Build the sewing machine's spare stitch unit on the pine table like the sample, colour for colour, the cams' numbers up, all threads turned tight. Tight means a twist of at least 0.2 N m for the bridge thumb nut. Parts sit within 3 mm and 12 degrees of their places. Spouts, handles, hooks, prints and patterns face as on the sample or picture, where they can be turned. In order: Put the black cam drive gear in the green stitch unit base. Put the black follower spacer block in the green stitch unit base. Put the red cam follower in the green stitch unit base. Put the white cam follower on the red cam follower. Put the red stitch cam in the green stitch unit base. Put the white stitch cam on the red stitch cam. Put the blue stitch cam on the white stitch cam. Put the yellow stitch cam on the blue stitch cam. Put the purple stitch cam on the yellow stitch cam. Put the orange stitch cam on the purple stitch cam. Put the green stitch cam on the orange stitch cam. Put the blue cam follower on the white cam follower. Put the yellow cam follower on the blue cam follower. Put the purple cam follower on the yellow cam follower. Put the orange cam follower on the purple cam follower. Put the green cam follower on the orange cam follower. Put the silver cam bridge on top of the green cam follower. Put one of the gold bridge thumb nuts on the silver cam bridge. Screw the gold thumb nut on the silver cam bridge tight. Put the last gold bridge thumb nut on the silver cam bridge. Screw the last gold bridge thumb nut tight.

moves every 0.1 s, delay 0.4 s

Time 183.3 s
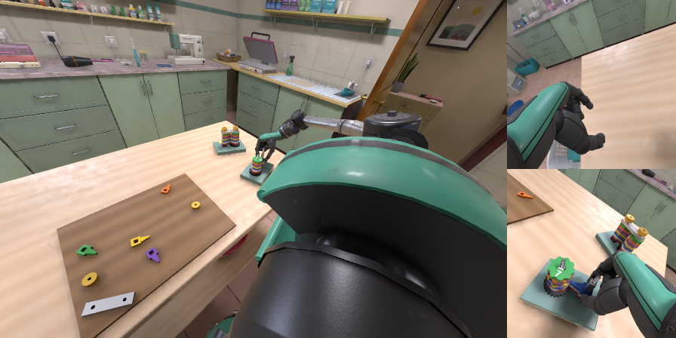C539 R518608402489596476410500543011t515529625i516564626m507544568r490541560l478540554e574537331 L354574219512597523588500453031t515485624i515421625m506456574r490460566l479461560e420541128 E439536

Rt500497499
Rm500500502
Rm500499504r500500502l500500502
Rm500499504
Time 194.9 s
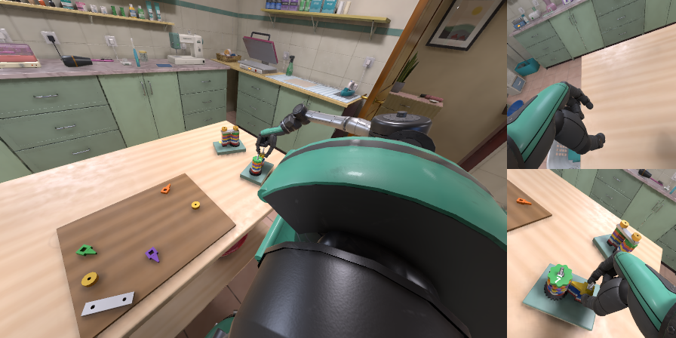C539 R518603401488596476410500545009t515530625i515563625m506544568r490542560l478540555e576536329 L354574219512597523588500453031t515485624i515421625m506456574r490460566l479461560e420541128 E439536

Rt500498500i500502500
Rt500498500i500502500
R500500500t500497500i500503500
Rt500496500i499504500m500500502r500500502l500500502
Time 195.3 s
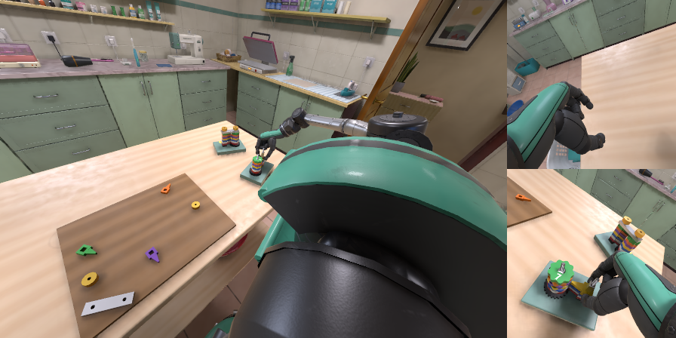C539 R518606401488596476411500545010t515529625i515564625m506544568r490542560l478540555e575537330 L354574219512597523588500453031t515485624i515421625m506456574r490460566l479461560e420541128 E439536

Rr500498503
Ri500502500m500500502r500499504
Ri500501500m500500502r500499503l500500502
Rm500500502
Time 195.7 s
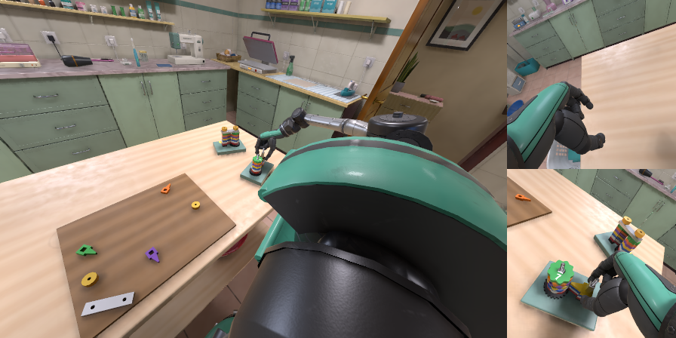C539 R518606401488597477411500545014t515527625i515566625m506544568r490542560l478540555e575537330 L354574219512597523588500453031t515485624i515421625m506456574r490460566l479461560e420541128 E439536

Rm500500502r500500502
Rm500500502l501499502
Rm500500502
Rl501499501
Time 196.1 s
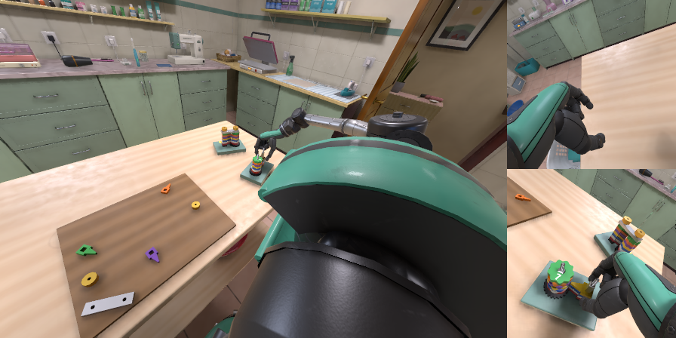C539 R518606401488597477411500545018t515524625i515569625m506544571r490540564l478540558e575537330 L354574219512597523588500453031t515485624i515421625m506456574r490460566l479461560e420541128 E439536

Rm500500501
hold
R500492500
R500479500
R498466497500499500500
R495457493500497500500
R486464482500492500500t501499499i500502500
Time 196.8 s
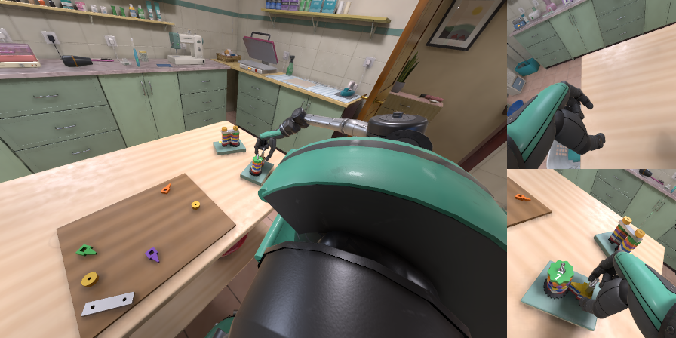C539 R518606401488596476411500545018t515524625i515570625m506544574r490540566l479539560e575537330 L354574219512597523588500453031t515485624i515421625m506456574r490460566l479461560e420541128 E439536

R473482466500486499500e506500494
R464497455500482500500i500501500
R462505452500480500500t500499500
R463509452500480500500
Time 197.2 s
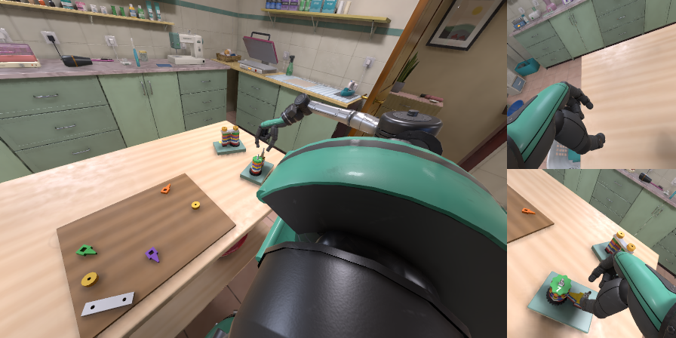C539 R516591399489597477409500542018t515524625i515570625m506544574r490540566l479539560e578535327 L354574219512597523588500453031t515485624i515421625m506456574r490460566l479461560e420541128 E439536

R462512452500480500500
R463513452500481500500
R463513452500481501500
R463513452500481501500
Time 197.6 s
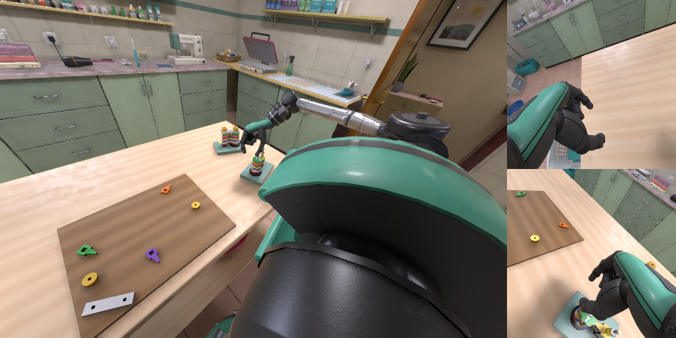C539 R502590380497597476401501516020t515522624i515571625m506544574r490540566l479539560e580535326 L354574219512597523588500453031t515485624i515421625m506456574r490460566l479461560e420541128 E439536

R463513453500481501500
R463513453500480500500
R464513453501480500500
R464513452501481501500
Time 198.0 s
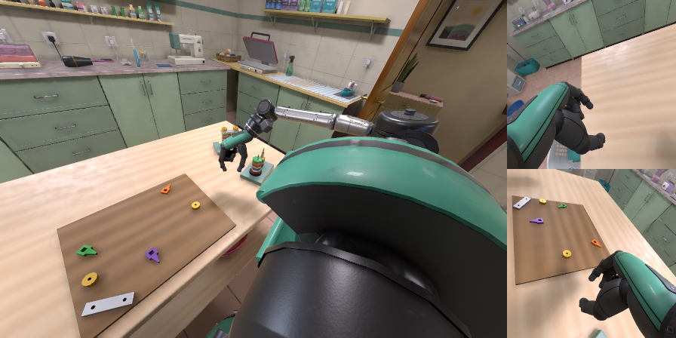C539 R487596359504597476401501488021t515522624i515571625m506544574r490540566l479539560e577535328 L354574219512597523588500453031t515485624i515421625m506456574r490460566l479461560e420541128 E439536

R463513452500481501500
R463513452500481501500
R463512453501481501500
R465512454501482501500
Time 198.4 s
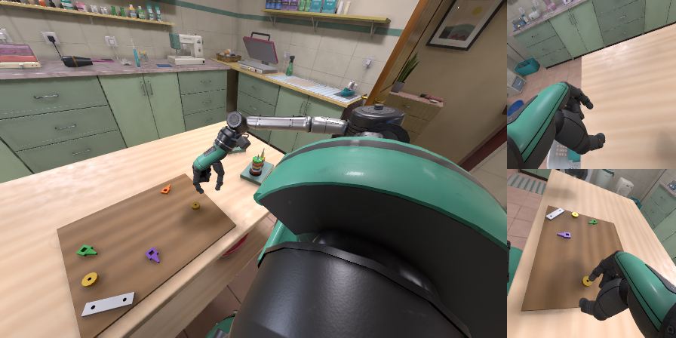C539 R472601339510597479409501459021t515522624i515571625m506544574r490540566l479539560e567536336 L354574219512597523588500453031t515485624i515421625m506456574r490460566l479461560e420541128 E439536

R466512455500483501500e449509512
R470511461500484501500
R476508468500487501500
R484505479500492501500
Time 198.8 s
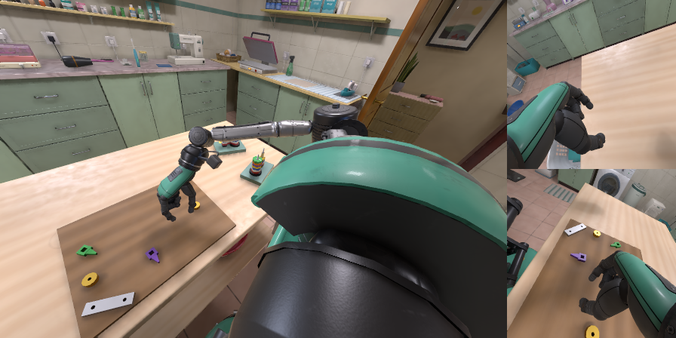C539 R456607318515597483424501435021t515522624i515571625m506544574r490540566l479539560e550541344 L354574219512597523588500453031t515485624i515421625m506456574r490460566l479461560e420541128 E439536

R493502490
hold
R501499500500500500500
R501499501
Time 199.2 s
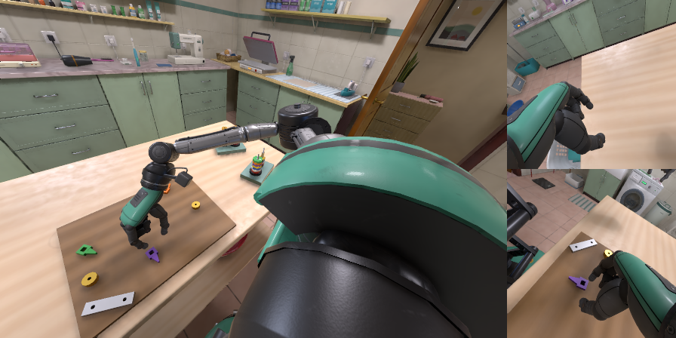C539 R445611302518598487440500420021t515522624i515571625m506544574r490540566l479539560e530544347 L354574219512597523588500453031t515485624i515421625m506456574r490460566l479461560e420541128 E439536

hold
R500504498
R501509493
R501514491500499500500
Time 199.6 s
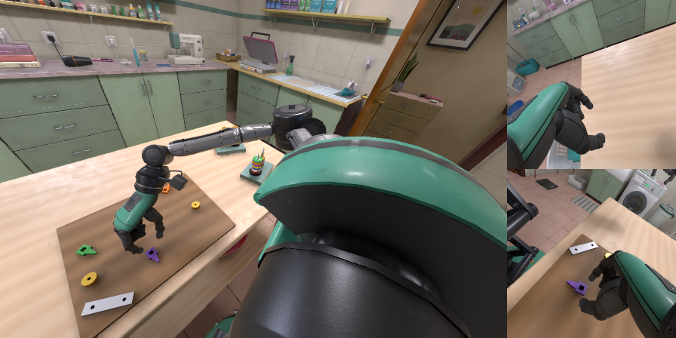C539 R444611301517598487441500419021t515522624i515571625m506544574r490540566l479539560e526545347 L354574219512597523588500453031t515485624i515421625m506456574r490460566l479461560e420541128 E439536

R500515494
R500512498
R500508499
R500504499
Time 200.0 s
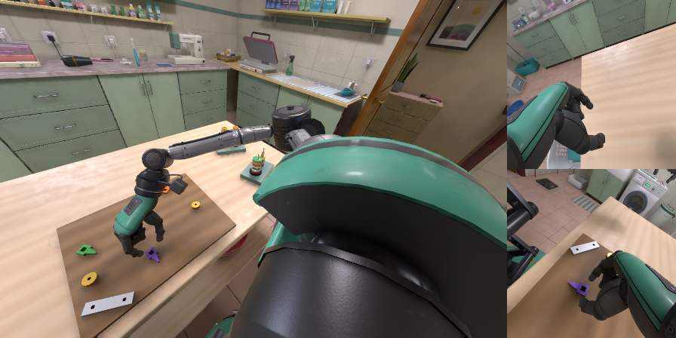C539 R444614299517598487441500419021t515522624i515571625m506544574r490540566l479539560e526545347 L354574219512597523588500453031t515485624i515421625m506456574r490460566l479461560e420541128 E439536

hold
Rt500503500i500497500
Rt500505500i500495500
hold
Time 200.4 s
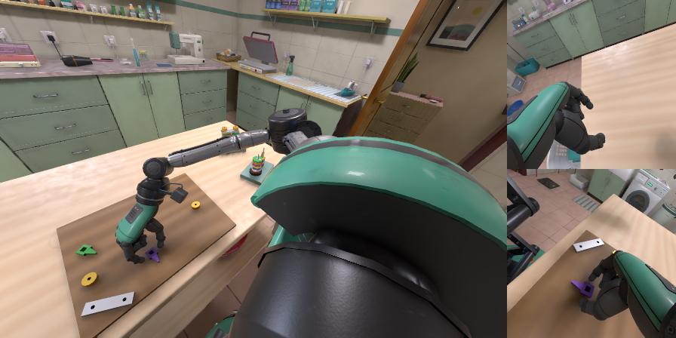C539 R444619298518598487442500419021t515522624i515571625m506544574r490540566l479539560e525547347 L354574219512597523588500453031t515485624i515421625m506456574r490460566l479461560e420541128 E439536

Rt500504500i500494500
Rt500504500i500494500
R501501501i500494500
Rt500504500i501493499
Rt500504500i501492499
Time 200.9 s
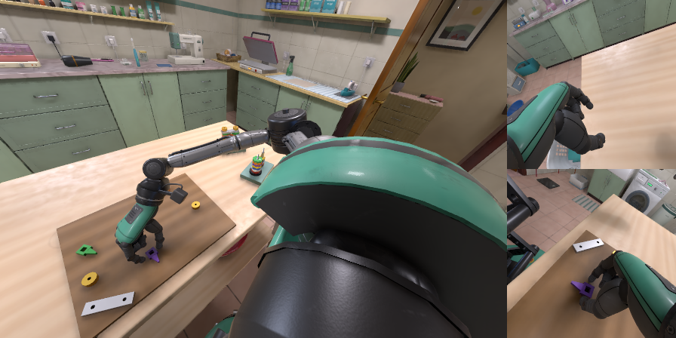C539 R444619298517598487442500419016t515526624i515568626m506544574r490540566l479539560e524547347 L354574219512597523588500453031t515485624i515421625m506456574r490460566l479461560e420541128 E439536

Rt500501500i501496499
Rt500506498i501492498m500500498r500500498l500500498
Rm500500497r500500497
Rt500508498i501491498m500500497l500500497
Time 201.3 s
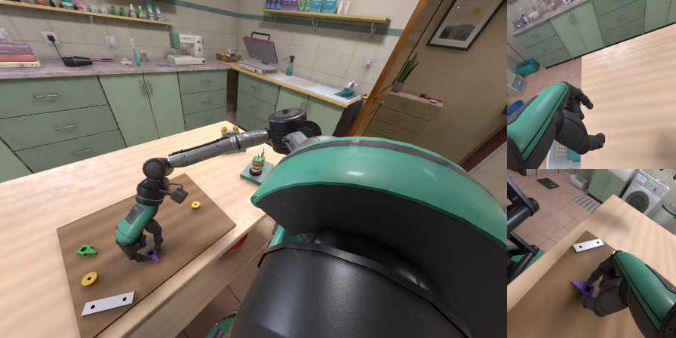C539 R444619298517598487442500419010t515529624i515564626m506544574r490540566l479539560e524548347 L354574219512597523588500453031t515485624i515421625m506456574r490460566l479461560e420541128 E439536

Rm500500497r500500497
Rm500500497r500500497l501501498
Rt501507499m500500497l501501498
R501499501m500500497r499501497l500501498
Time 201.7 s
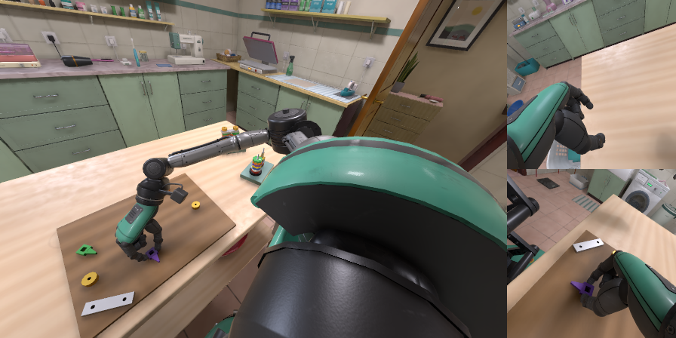C539 R444619298517598487442500419009t515529624i516562626m506544572r490540564l479539558e524548347 L354574219512597523588500453031t515485624i515421625m506456574r490460566l479461560e420541128 E439536

R503488503500501500500
R507475508500503500500t501506498i501494498m500500498l500501498
R517473523500509500500t501505499i500495499m500500499r500501500l500500499
R528479538500515500500m500500501l500500501
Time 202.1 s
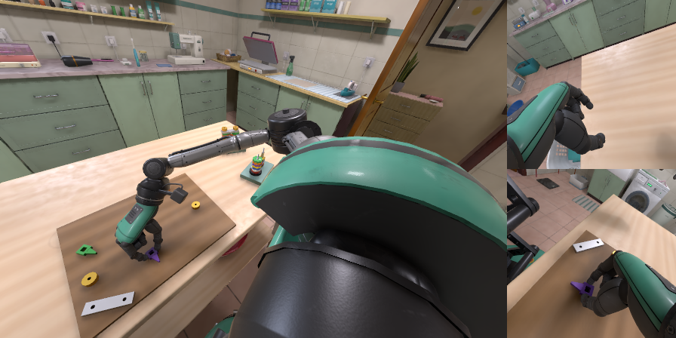C539 R444619298517598487442500419009t515529624i516562626m506544569r491540561l479540555e524548347 L354574219512597523588500453031t515485624i515421625m506456574r490460566l479461560e420541128 E439536

R536483547500518500500t500506499r500500501
R538484549500519500500
R538484550500519499500
R537484549499519499500t501507498i501494498
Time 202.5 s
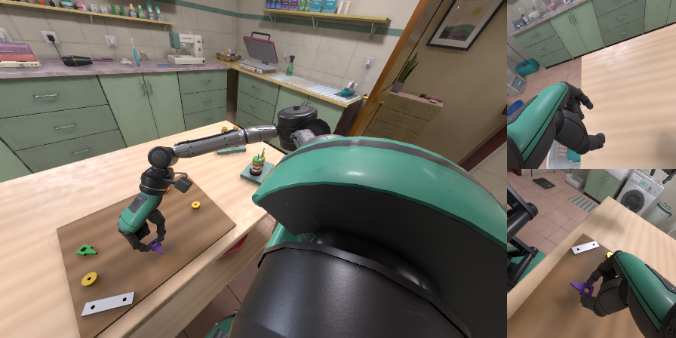C539 R448611303516598487437500423009t516529625i516562626m506544566r490541559l478541553e532544347 L354574219512597523588500453031t515485624i515421625m506456574r490460566l479461560e420541128 E439536

R537484550500519499500i501493498e541492478
R537484550500519499500t501508498i501492498m500500499r500501499l501500499e537495477
R538484550500519500500e530497478
R538483550500519500500m500500498e525497480
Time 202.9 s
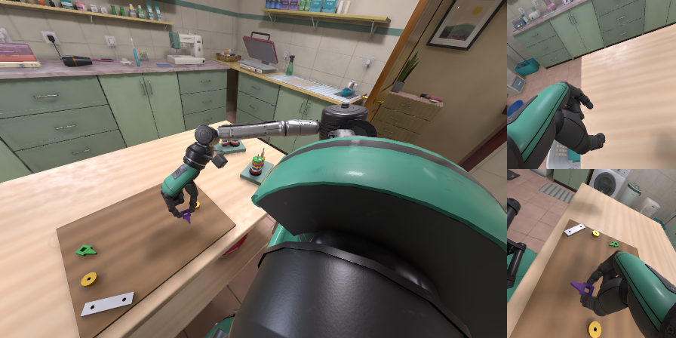C539 R462604323512598483418500443009t515529625i515562626m506544567r490541560l478541555e556539342 L354574219512597523588500453031t515485624i515421625m506456574r490460566l479461560e420541128 E439536

R538485550500519499500r500500499l500500499
R537484550500520499500
R537485549500520499500
R537485549500519500500
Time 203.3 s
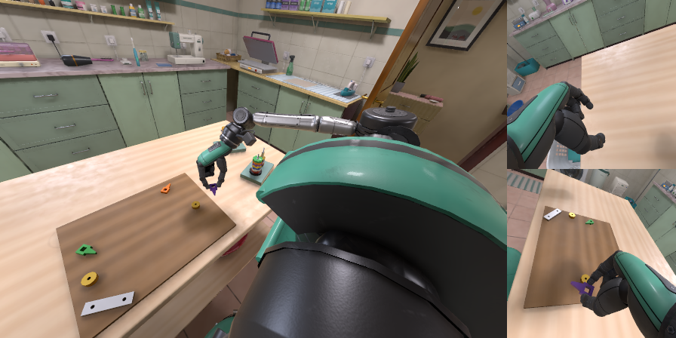C539 R478597345506598480405500469009t516529624i515562626m506544567r490542559l479541554e572536332 L354574219512597523588500453031t515485624i515421625m506456574r490460566l479461560e420541128 E439536

R538488550501519500500
R538492550501519499500t500507499i501493498
R537496549500519499500t500507498
R534500546500518500500e496504504
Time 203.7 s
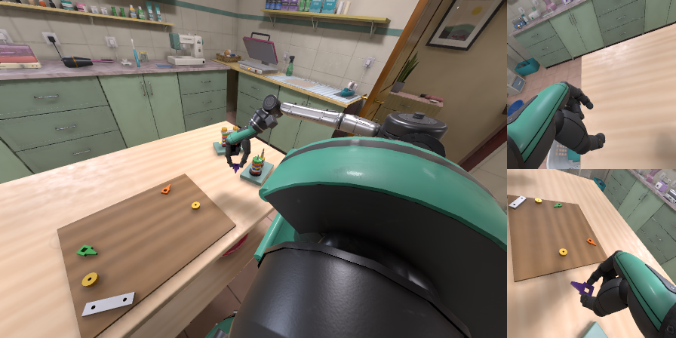C539 R493590367501598478400500498009t516529624i515562626m507544566r490542558l478541553e579535326 L354575219512597523588500453031t515485624i515421625m506456574r490460566l479461560e420541128 E439536

R528506538501515500500
R520510527501511499500
R510507514
R503503504
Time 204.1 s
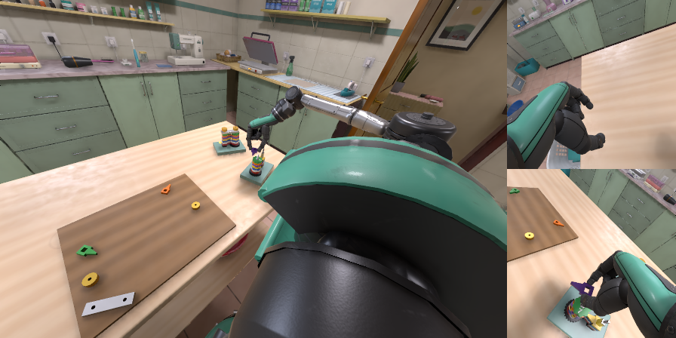C539 R509587389495598479403500526009t515529625i515562626m507544565r490542558l478541553e580534325 L354574219512597523588500453031t515485624i515421625m506456574r490460566l479461560e420541128 E439536

Rt501505499i501495498
Rm500500501r500500501l501500501
Rt501506499m500500502
hold
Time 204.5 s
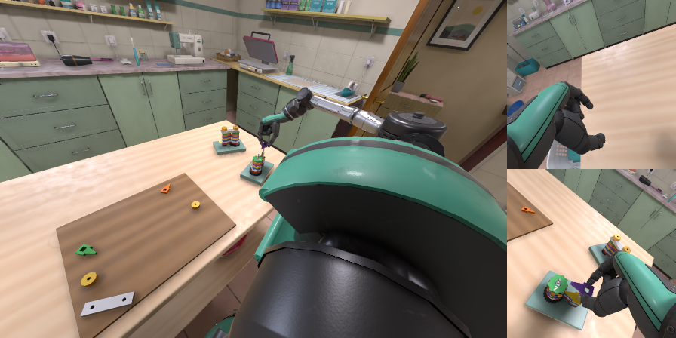C539 R518589401491598480409500542009t515529624i515562626m507544565r490542558l478541553e579535326 L354574219512597523588500453031t515485624i515421625m506456574r490460566l479461560e420541128 E439536

R499501500500501500500
R499504501500503500500
R499509501
R499515500
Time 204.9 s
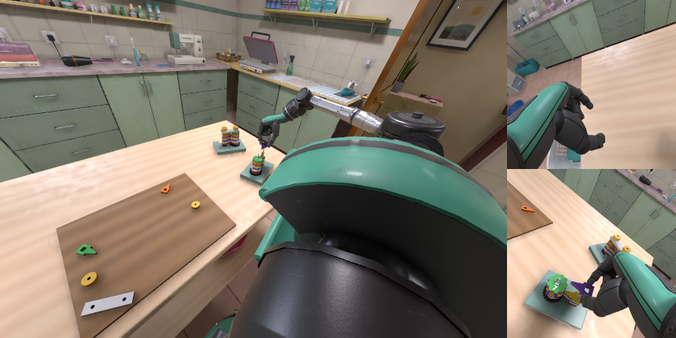C539 R518589401492598481409500542009t516529624i516562626m507544566r490542559l479541554e579535327 L354574219512597523588500453031t515485624i515421625m506456574r490460566l479461560e420541128 E439536

R499517500
R500514500
R500514500
R500518500
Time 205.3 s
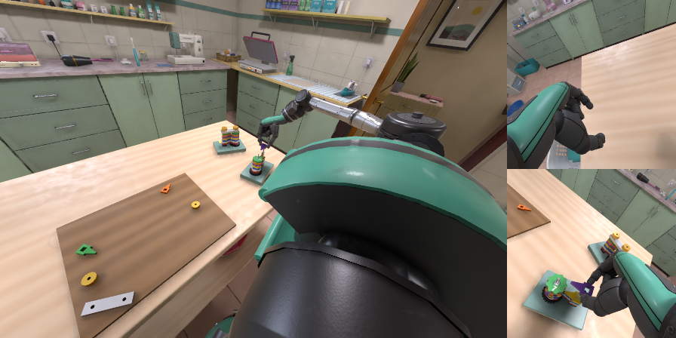C539 R518591401491598481410501544009t516529625i516562626m507544567r490542559l479541554e579535327 L354574219512597523588500453031t515485624i515421625m506456574r490460566l479461560e420541128 E439536

R500518500
R500512501
R500505500t500503499i500498499
Rt499500500i499500500
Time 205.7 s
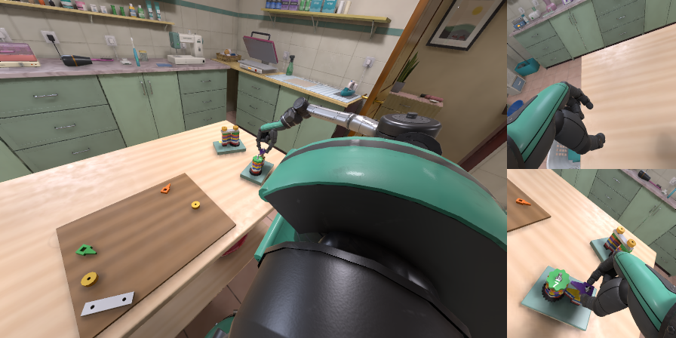C539 R517598401491598481410500544009t516529625i516562626m507544567r490542559l479541554e578536327 L354574219512597523588500453031t515485624i515421625m506456574r490460566l479461560e420541128 E439536

Rt500499500i500501500
Rt500499500i500502500
Rt501498500i500502500
R500500500t501497500i500503500
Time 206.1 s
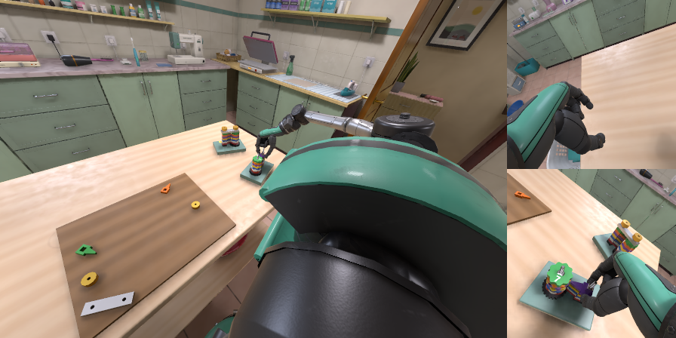C539 R518603401491598481410500544010t516528625i516562625m507544567r490542559l479541554e577537328 L354574219512597523588500453031t515485624i515421625m506456574r490460566l479461560e420541128 E439536

Rt500495500i500506500m500500502r500500502l500500502
Rt500498500l500500503
Rt499500500m500500502
Rm500500502r500500502
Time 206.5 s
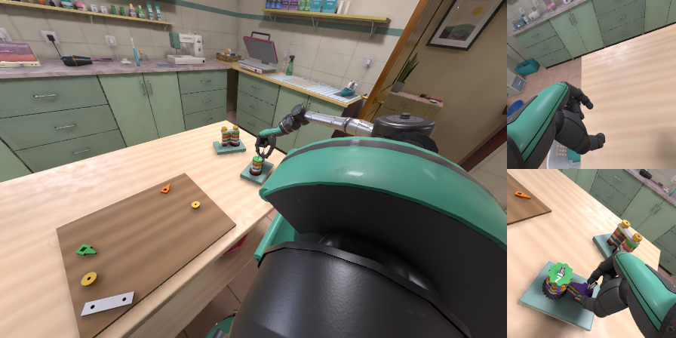C539 R517603401491598481410500544013t515526625i515564625m507544567r490542559l479541554e577537328 L354574219512597523588500453031t515485624i515421625m506456574r490460566l479461560e420541128 E439536

Rm500500502l500500502
Rm500500502r500500502
Rm500500502r500500502
Rm500500502l500499501
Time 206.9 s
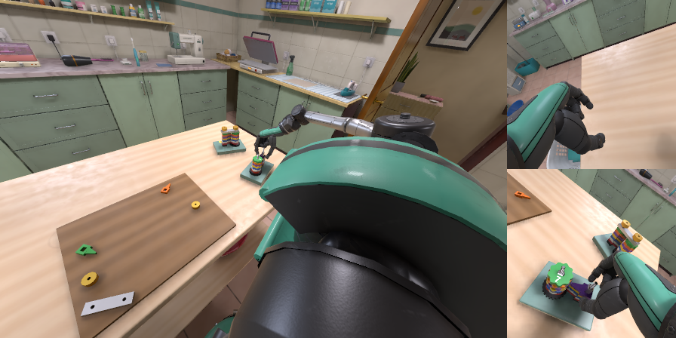C539 R517603401491598481410500544018t515524625i515570625m507544570r490542562l479541557e577537328 L354574219512597523588500453031t515485624i515421625m506456574r490460566l479461560e420541128 E439536

Rr500499501
R500493500m500500502r500499501
R500480500l501499501
R496469498r500499501
R488463493501499500500
R475471486502497499500t500498500i500502500
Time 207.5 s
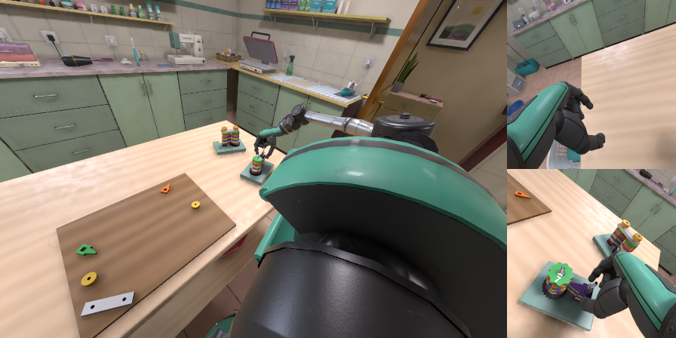C539 R517603401491598481410500544018t515524625i515570625m507544573r490541565l478540559e577537328 L354574219512597523588500453031t515485624i515421625m506456574r490460566l479461560e420541128 E439536

R460487478502495499500
R450501473502494498500
R447508472503494498500
R448512472504494499500
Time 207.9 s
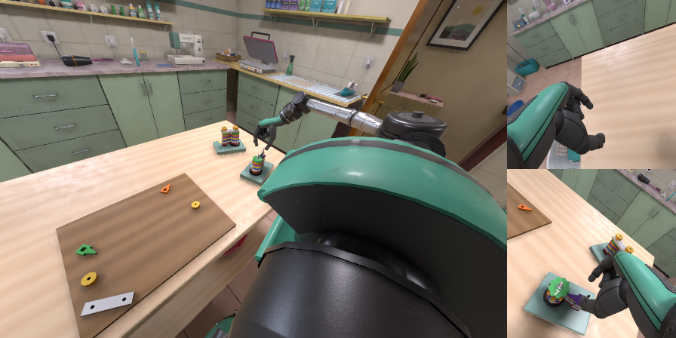C539 R514590399491598482410500543018t515524625i515570625m507544574r490540566l479539560e579535326 L354574219512597523588500453031t515485624i515421625m506456574r490460566l479461560e420541128 E439536

R449515472503494500500
R450517472503494499500
R450517472503494499500
R449517472504495500500
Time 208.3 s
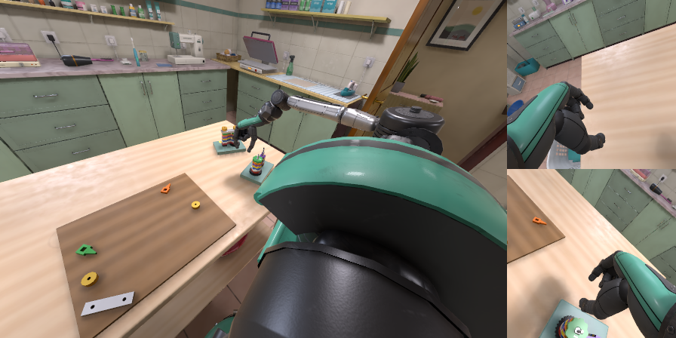C539 R493591388496599486406501535021t515522625i515572625m507544574r490540566l479539560e577533328 L354574219512597523588500453031t515485624i515421625m506456574r490460566l479461560e420541128 E439536

R450517472504495500500
R450516472504494499500
R450516472503494499500
R451516473503494500500
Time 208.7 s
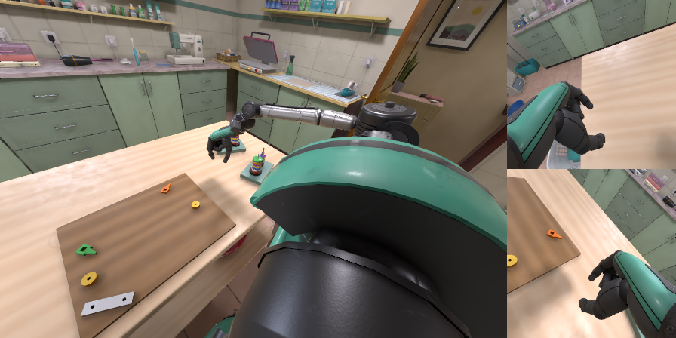C539 R472598376498599490404501527021t515522625i515572625m507544574r490540566l479539560e570534334 L354574219512597523588500453031t515485624i515421625m506456574r490460566l479461560e420541128 E439536

R454516475504495500500e463510514
R459514478504496500500
R466509482503496500500
R479508487
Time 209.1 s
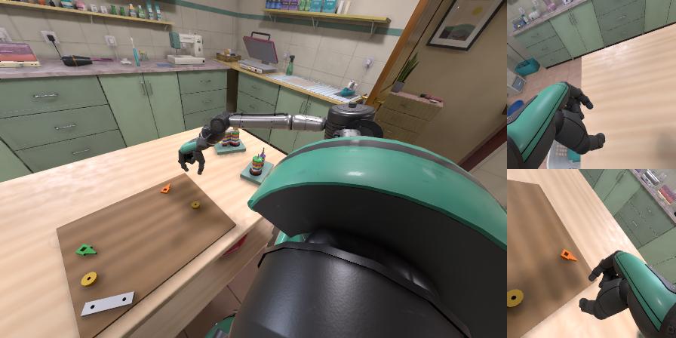C539 R451606363500600495402501519021t515522625i515572625m507544574r490540566l479539560e557538342 L354574219512597523588500453031t515485624i515421625m506456574r490460566l479461560e420541128 E439536

R491503494
hold
hold
hold
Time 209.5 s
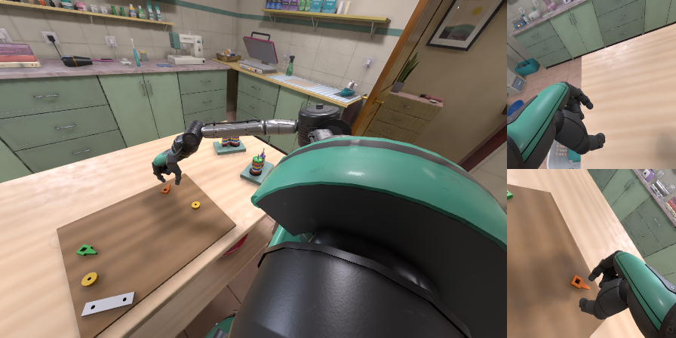C539 R434611354501600499401501512021t515522625i515572625m507544574r490540566l479539560e542543346 L354574219512597523588500453031t515485624i515421625m506456574r490460566l479461560e420541128 E439536

hold
R496506498
R492512496
R493515496
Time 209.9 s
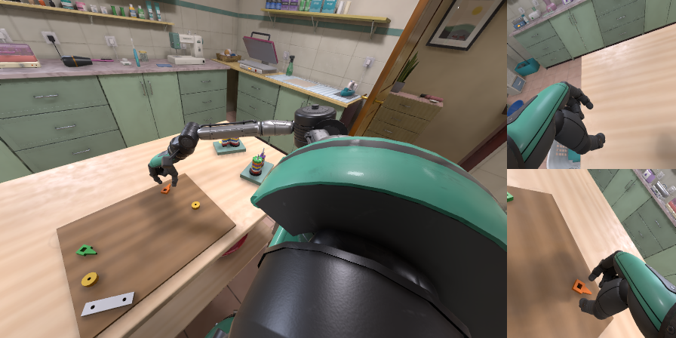C539 R433612354501600499401501512021t515522625i515572625m507544574r490540566l479539560e539543346 L354574219512597523588500453031t515485624i515421625m506456574r490460566l479461560e420541128 E439536

R496514498
R499510499
R500506499
hold
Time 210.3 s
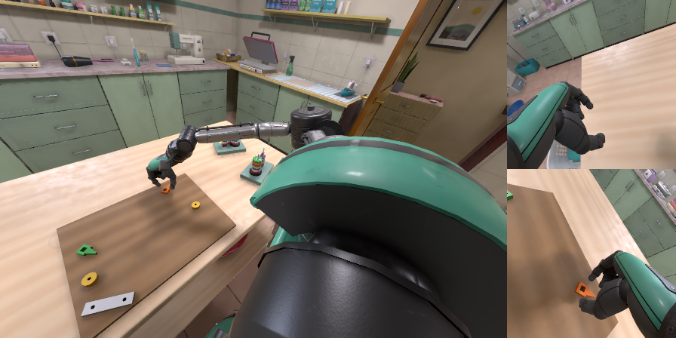C539 R431615352501600499401501512021t515522625i515572625m507544574r490540566l479539560e537544347 L354574219512597523588500453031t515485624i515421625m506456574r490460566l479461560e420541128 E439536

hold
Rt500505500i499498500
Rt500507500i499495500
Ri500495500
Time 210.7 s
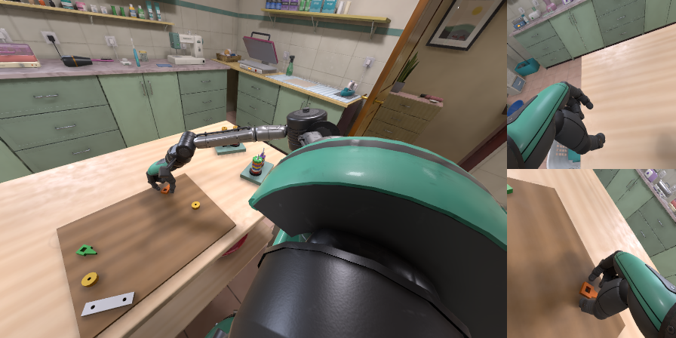C539 R431619352500600499401500513021t515522625i515571625m507544574r490540566l479539560e536546347 L354574219512597523588500453031t515485624i515421625m506456574r490460566l479461560e420541128 E439536

Rt500507500i500494500
Rt500506500i500494500
Rt500506499i500494500
Rt500508499i501494500
Rt501505499i501496499
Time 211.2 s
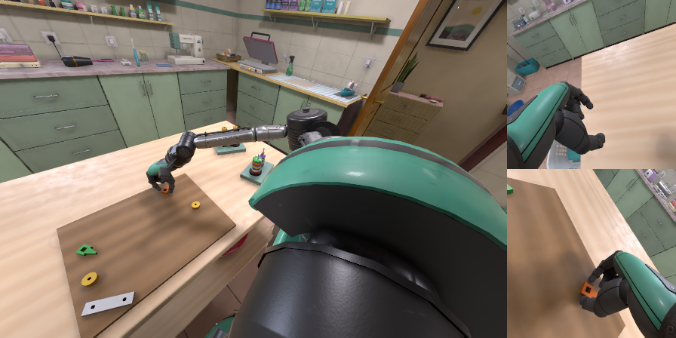C539 R431619352500600499401500512015t515527625i515569626m507544574r490540566l479539560e536546347 L354574219512597523588500453031t515485624i515421625m506456574r490460566l479461560e420541128 E439536

Rt501509498i501492498m500499497r500501498l500500498
Rr500500497
Rt501510498i501491498m500500497l501500497
Rm500500497r500500497
